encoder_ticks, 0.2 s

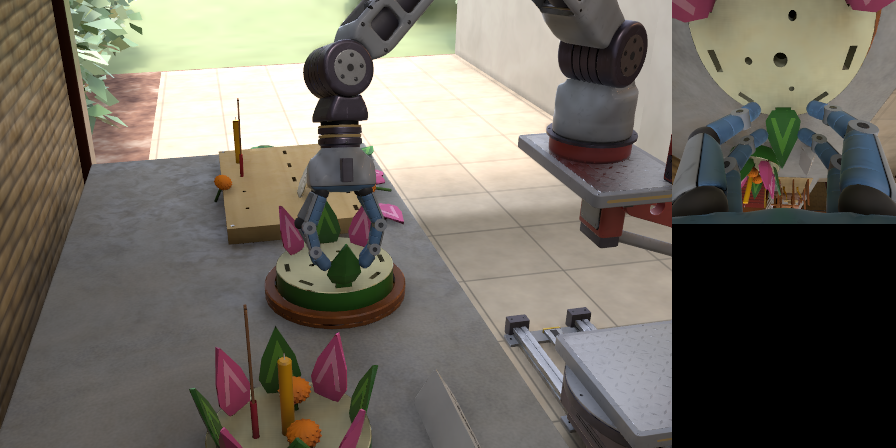R joints -30 47 79 23 44 -165, 876 417 910, 5 34 -94, -100 1 -5, 50, tips 18 -33 147, 18 33 147, -18 24 148, -18 -28 149. Torso joints 392. Base. Camera 1038 1297 1379, -15 -89 -43, -98 18 -2
1706,2581,2946,2305,2549,175,50,18,-33,147,18,33,147,-18,24,148,-18,-28,149,392,0,0,2048

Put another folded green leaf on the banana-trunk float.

1706,2584,2948,2307,2544,171,50,18,-33,147,18,33,147,-17,20,148,-19,-25,148,392,0,0,2048
